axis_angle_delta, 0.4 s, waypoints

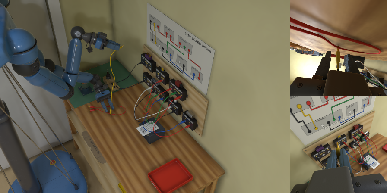R 578 -116 504, 80 -44 -41, -48 -88 0, 10. L 500 -95 37, 0 -84 -55, 100 0 0, 37. Base. Camera -56 -1390 1437, 40 62 -68, 84 -54 0

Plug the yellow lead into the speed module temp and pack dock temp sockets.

right position: 0.0 0.0 0.0; gripper: 0.0
left position: 0.0 -0.1 -0.1; rotation: -0.55 -0.27 0.79 0.1; gripper: 0.0
base: 0.0 0.0 0.0
